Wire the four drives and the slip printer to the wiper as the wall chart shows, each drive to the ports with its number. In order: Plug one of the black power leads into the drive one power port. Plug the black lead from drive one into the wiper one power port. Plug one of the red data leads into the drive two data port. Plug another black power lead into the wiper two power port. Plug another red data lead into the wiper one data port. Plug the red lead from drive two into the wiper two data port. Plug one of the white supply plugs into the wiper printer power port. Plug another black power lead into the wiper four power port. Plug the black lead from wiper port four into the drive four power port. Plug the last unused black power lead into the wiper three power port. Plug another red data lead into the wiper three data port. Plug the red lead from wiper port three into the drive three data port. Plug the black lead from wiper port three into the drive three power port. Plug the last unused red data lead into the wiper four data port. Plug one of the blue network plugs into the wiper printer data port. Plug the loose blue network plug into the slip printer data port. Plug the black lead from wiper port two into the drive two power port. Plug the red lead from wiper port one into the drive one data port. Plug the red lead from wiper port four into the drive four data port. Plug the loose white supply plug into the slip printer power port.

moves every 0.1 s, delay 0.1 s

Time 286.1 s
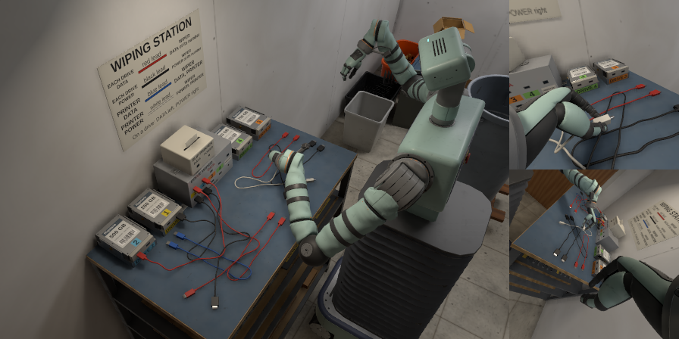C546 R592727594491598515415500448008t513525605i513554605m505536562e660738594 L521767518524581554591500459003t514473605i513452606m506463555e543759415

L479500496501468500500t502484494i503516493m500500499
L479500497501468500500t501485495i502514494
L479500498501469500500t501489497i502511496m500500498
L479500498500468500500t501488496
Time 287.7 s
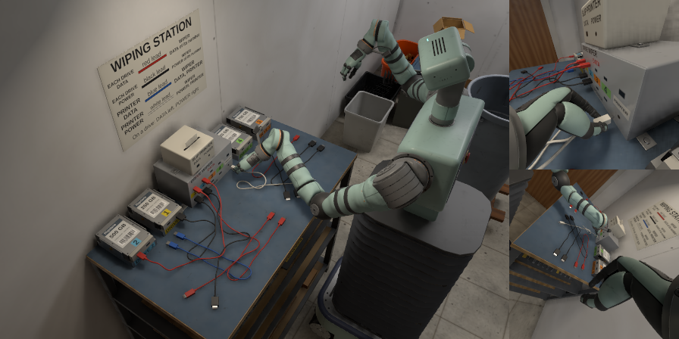C546 R592727594491598515415500448008t513525605i513554605m505536562e660738594 L482775517448577537556498583002t514473605i513453605m506463553e555760459

Lt500491498i501508497
Lt500492498
Lt500493498i501507497
L500500499t500493498i501506498m500500501
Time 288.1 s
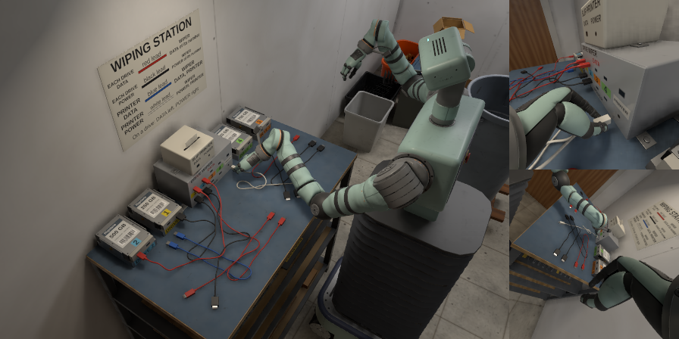C546 R592727594491598515415500448008t513525605i513554605m505536562e660738594 L482775517448577537557498582003t514473605i513453605m506463553e555760459

Lm500500502
Lt500492498i501508498
L500498499i501509497m500500501
hold
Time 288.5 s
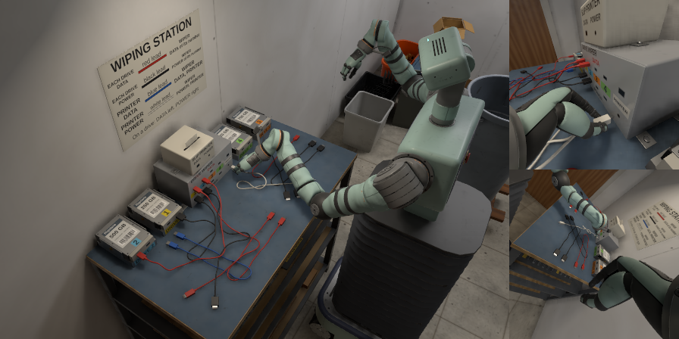C546 R592727594491598515415500448008t513525605i513554605m505536562e660738594 L482775517448577537557498582003t514473605i513453606m506463555e555760459

Li501507497
Lt500493498i501506498
hold
Li501507498
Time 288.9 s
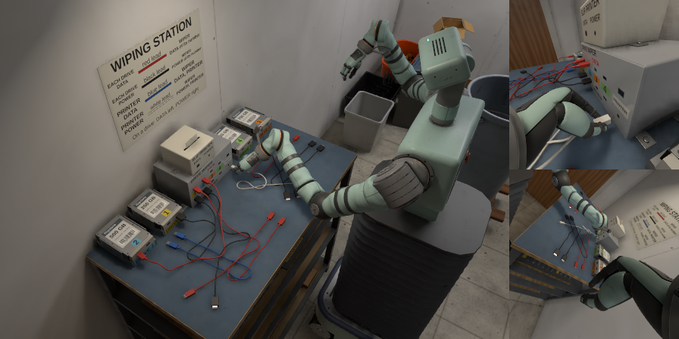C546 R592727594491598515415500448008t513525605i513554605m505536562e660738594 L482775517448577537557498582003t514473605i513453606m506463555e555760459

hold
L499498499499502500500
L497498500499504500500
L496498501500504501500
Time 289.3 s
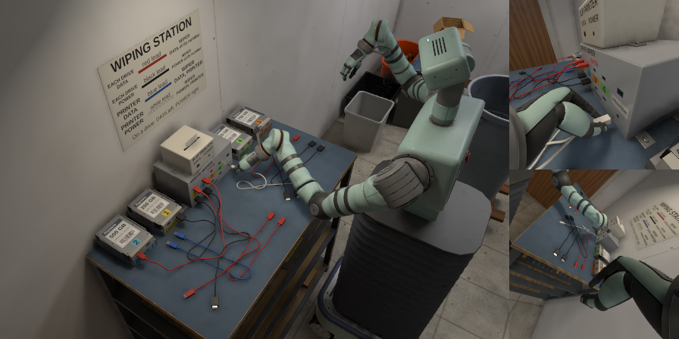C546 R592727594491598515415500448008t513525605i513554605m505536562e660738594 L481775518450578538559499581003t514473605i513453606m506463555e554760458

L495498501500503501500
L496499500i501506498m500500501
L498499499500500500500
L499499499500498500500
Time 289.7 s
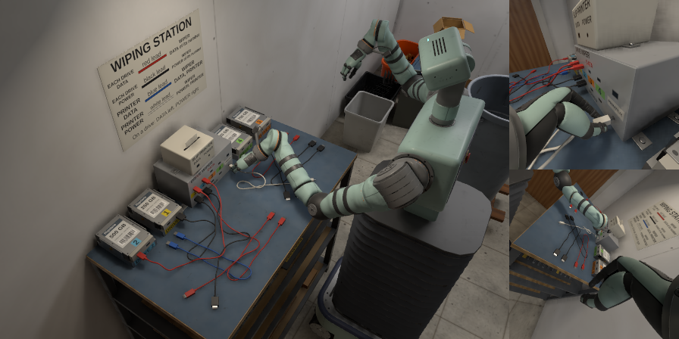C546 R592727594491598515415500448008t513525605i513554605m505536562e660738594 L480775518450577538561500579003t513473605i513453606m506463556e553759458

L500500499500496500500t502493498i501507497
L500500499500496500500t502491498i501509497
L500498500501495500500t502492498i501507497m500500499
L500498501501495500500t503490498i502509497
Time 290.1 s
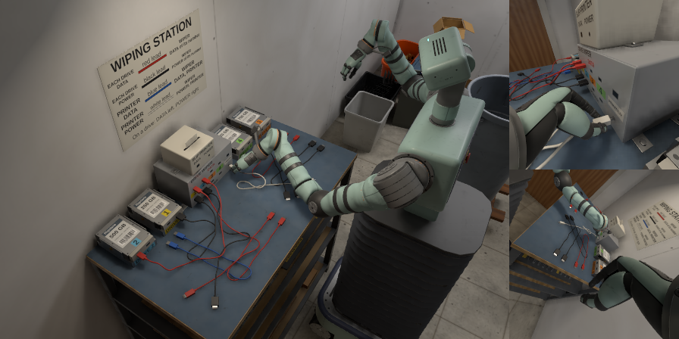C546 R592727594491598515415500448008t513525605i513554605m505536562e660738594 L480775519447577535555499583003t513473605i514453605m506463555e554758460

L499498502500495500500t503488497i502511496m500500498
L499499501t503486496i502513495
Lt504485495i502515494m500500498
Li503514494
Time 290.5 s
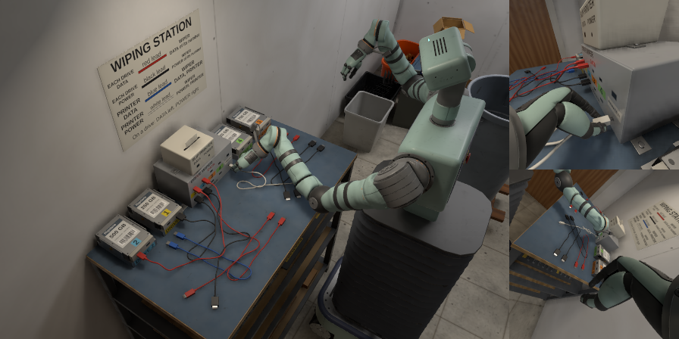C546 R592727594491598515415500448008t513525605i513554605m505536562e660738594 L480775519446577533552500585002t513473605i513453605m506463554e554757463

Lt504485495
hold
L499499500501497500500i501515494
L500500501503494501500t504484495i500517493
